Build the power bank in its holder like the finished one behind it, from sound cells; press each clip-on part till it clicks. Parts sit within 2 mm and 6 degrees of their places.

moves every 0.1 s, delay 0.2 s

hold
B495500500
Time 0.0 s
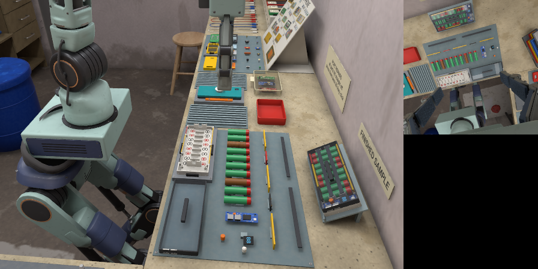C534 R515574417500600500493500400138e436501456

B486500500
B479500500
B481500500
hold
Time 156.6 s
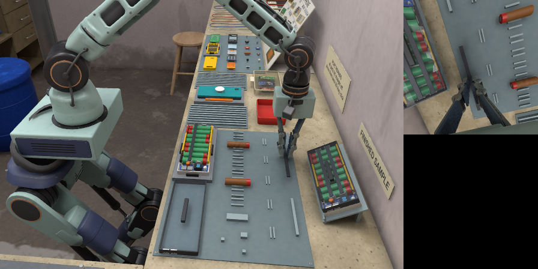C534 R560647448501600499400501509008e487534473

R500498500
R500493500
R499487501
R497483501
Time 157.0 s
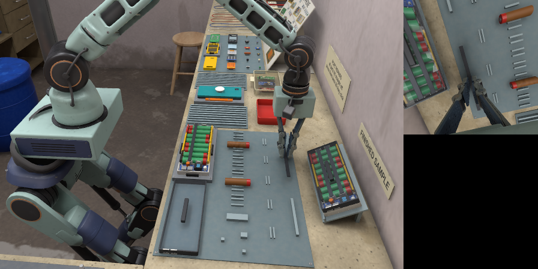C534 R560646448501600499400501509008e486533473

R492483501
R486485502
R476490504
R467496505
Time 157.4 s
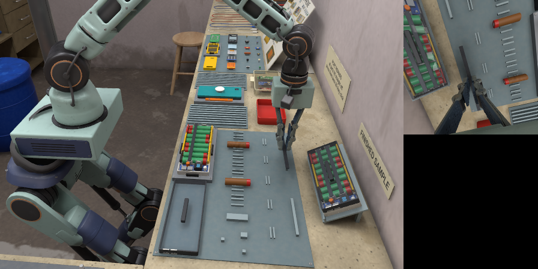C534 R556639449501600499400501509008e482528473

R459499506
R453500507
R449500508
R448500508
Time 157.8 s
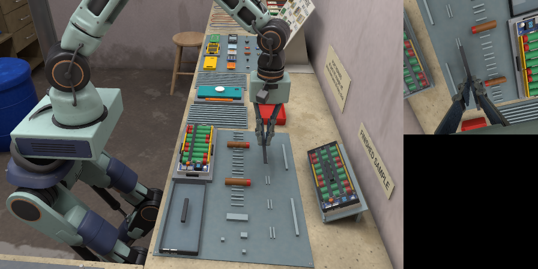C534 R539638451501600499400502509008e469518474

R448500508
R450500508
R456500507
R462501506
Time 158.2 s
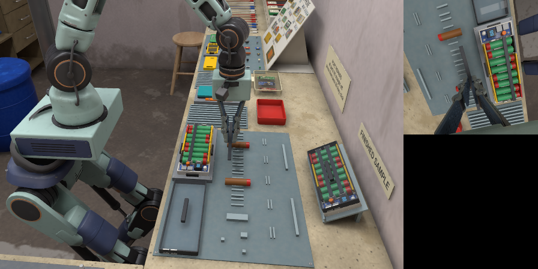C534 R516638455502600499400502509008e453508473

R471502504
R481502503
R489502502
R495501501
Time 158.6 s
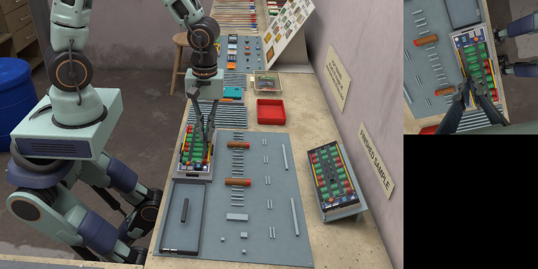C534 R503639457501600499400501509008e443504471

hold
R500500500
hold
hold
R500501500
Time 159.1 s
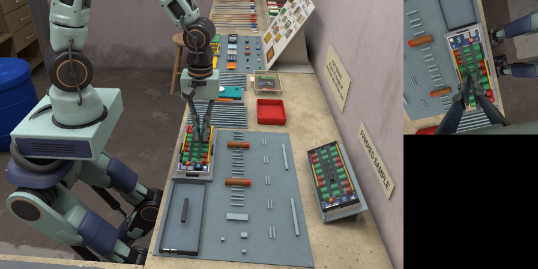C534 R501639457501600499400501509008e443504470

R500503500
R500504500
R500504500
R500503500
R500502500
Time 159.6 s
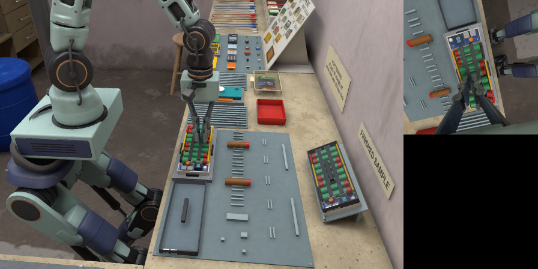C534 R501640457501600499400501509008e444505471

R500501500
hold
hold
R500501500500500501510
R500501500500500501505
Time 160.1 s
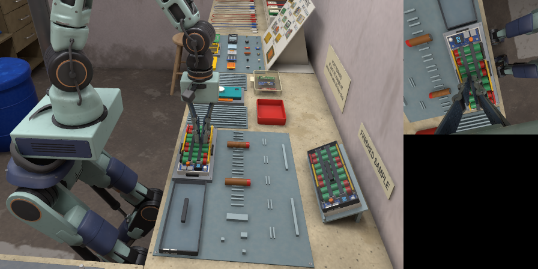C534 R501641457501600499400501509008e444505471

hold
hold
R500499500
R500495500
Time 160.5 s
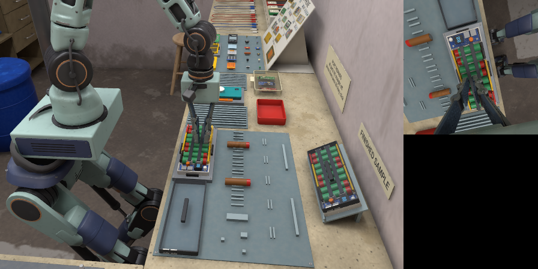C534 R501641457500600499400500509013e445505471

R504494500
R509496499
R509500499
R505503499
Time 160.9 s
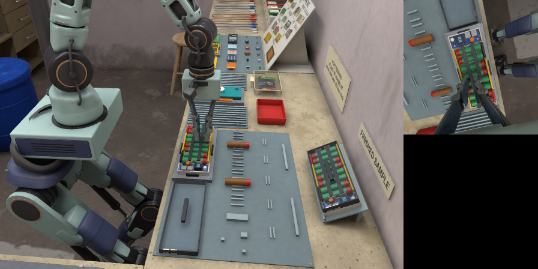C534 R503639457500600499400500509013e445505471

R502505500
R500508500
R500509500
R500509500
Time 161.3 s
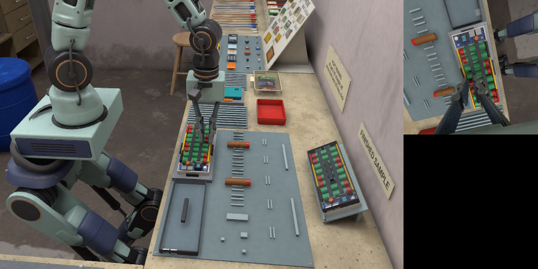C534 R504640456500600499400500509013e447506472

R501507500
R501503500500500499500
R501501500
R500501500
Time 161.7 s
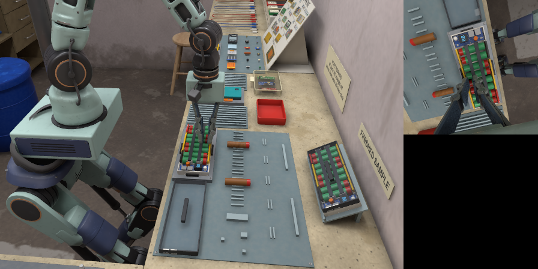C534 R504640456500600500400500508013e447506472

hold
hold
R500498499500500500507
R499494498
R498490492
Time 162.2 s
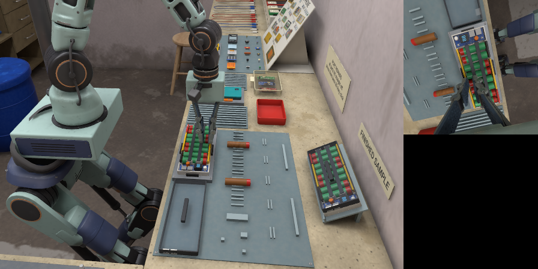C534 R505640456500600499400500508014e446505471

R497489485
R495492474
R492497464
R490500455
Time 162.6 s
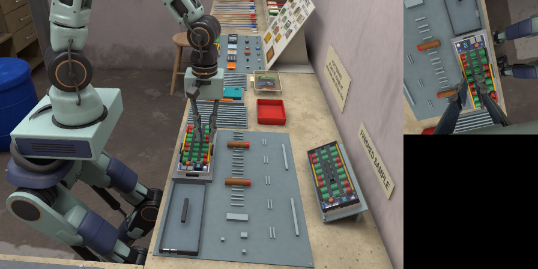C534 R503635447500600500400500508020e443504468

R489500449
R489500446
R489500444
R489501445
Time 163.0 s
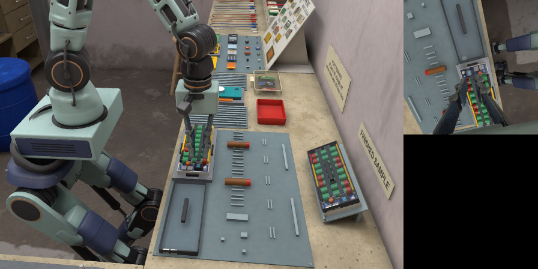C534 R498635425500600500400500508020e446505463

R489502447
R490505453
R491509460
R494511472
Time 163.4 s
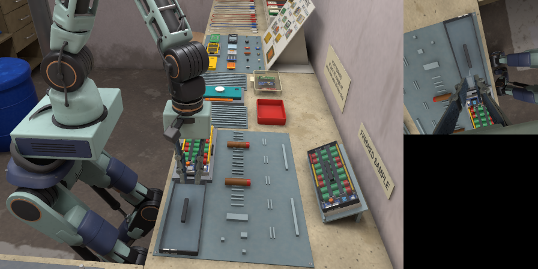C534 R495637405500600500400500509020e453508455

R496510481
R498507490e509504497
R500504496
hold
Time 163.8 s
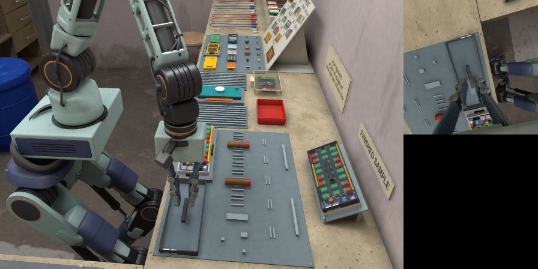C534 R493641395500600500400500508020e458511450

R500501500
hold
R500500500
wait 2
R500504500
R500508500500501500500
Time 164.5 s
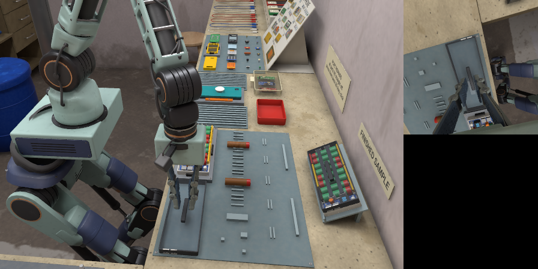C534 R493641395500600499400500508020e459511450

R500509500
R500508500
R500505500
R500503500
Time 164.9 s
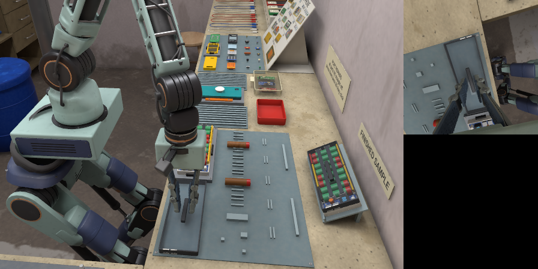C534 R493645395500600499400500509020e461513449

hold
hold
hold
R500500500500500500480
hold
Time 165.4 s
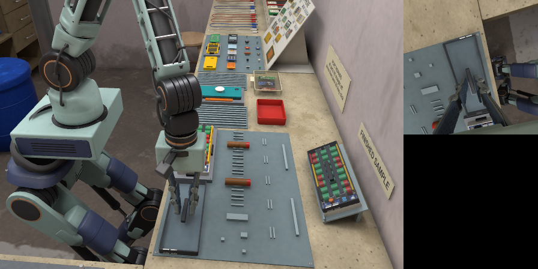C534 R493645395500600499400500509020e462513449

hold
hold
hold
hold
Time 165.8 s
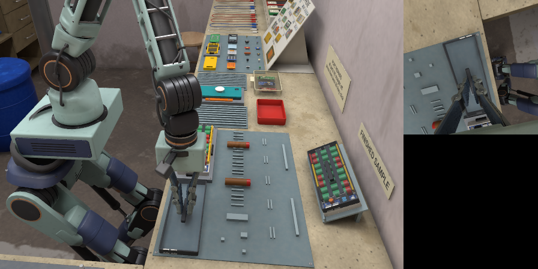C534 R493646395500600499400500509009e462513449

R500497500
R500492500
R500486500
R500481501
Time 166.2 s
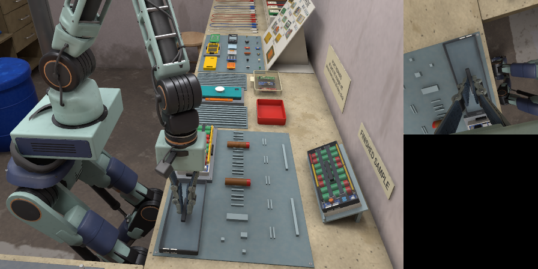C534 R493643395500600499400500509009e461512449

R500480505
R501483510
R502488520
R503494529
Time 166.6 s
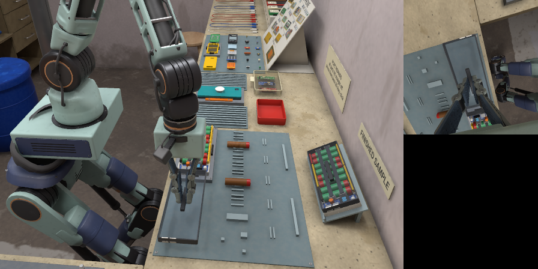C534 R493636397500600499400501509009e455509453

R504499539
R506501547
R506500551
R506500553501499500500
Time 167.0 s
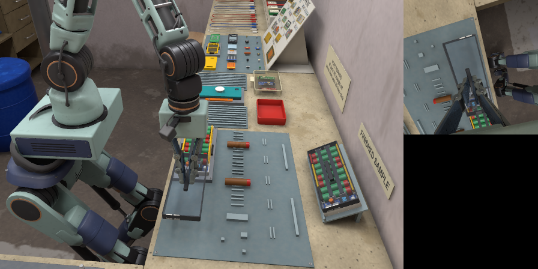C534 R495635414500600499400500509009e447505459

R505500553
R505500552
R505500548
R505501542
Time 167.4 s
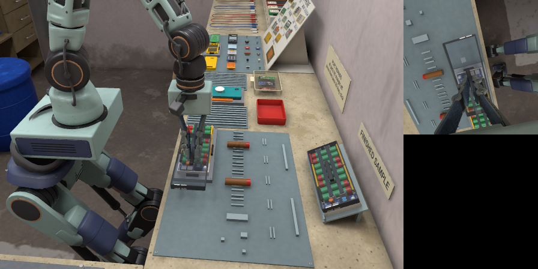C534 R497635437500600499400500508009e440503464

R503501532
R502502522
R501502513
R501502506
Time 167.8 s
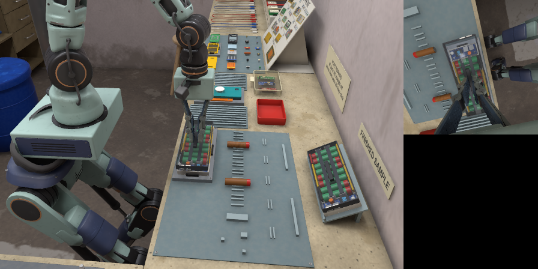C534 R498635453500600499400500508009e438502467

hold
hold
hold
hold
R499501500499500497500
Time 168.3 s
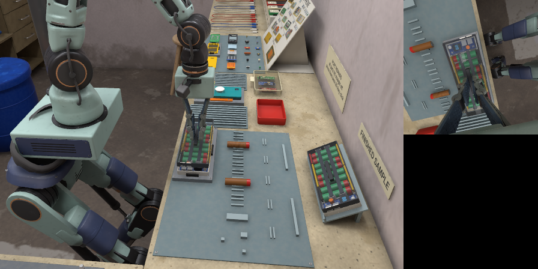C534 R498636454500600500400500508009e438503467

R498502500499500495500
R498503501500500496500
R499504500500500498500
R500503500500500499500
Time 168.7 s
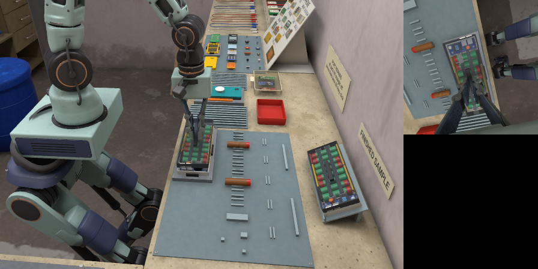C534 R497637454505600499401506508009e436502466

R501502500
R502501500500500501500
R502502500500500503500
R501503500500500504500
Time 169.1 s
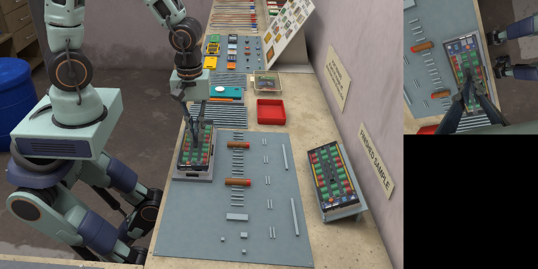C534 R498638454505600499400505508009e437502467

R501503500500500504500
R500503500
R500502500
R500502500
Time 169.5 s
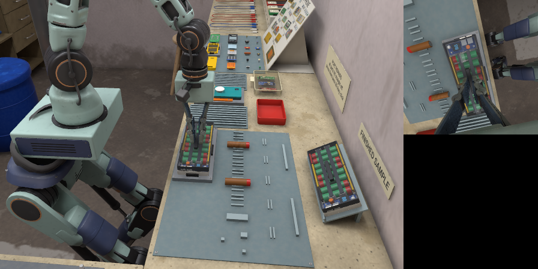C534 R498639454500600499400500508009e441503469

R500502500500500500500
hold
hold
R500506500
R500509500
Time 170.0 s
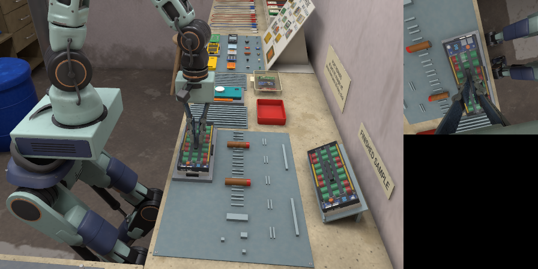C534 R498639454500600499400500509009e441503469

R500511500
R500511500
R500507500
R500503500
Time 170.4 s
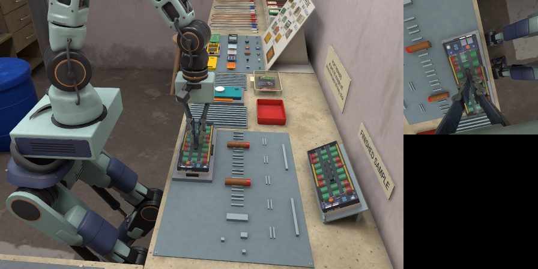C534 R498639453500600499400501509009e442504469

R500501500
R500499500
hold
hold
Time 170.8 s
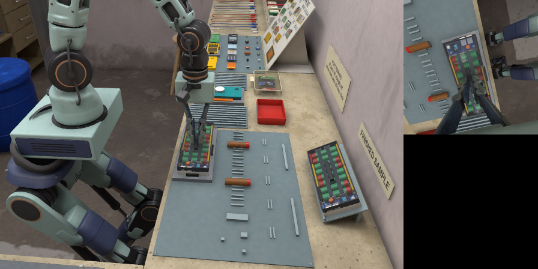C534 R498639453500600499400501509009e441504468

R500499500500500500517
hold
hold
hold
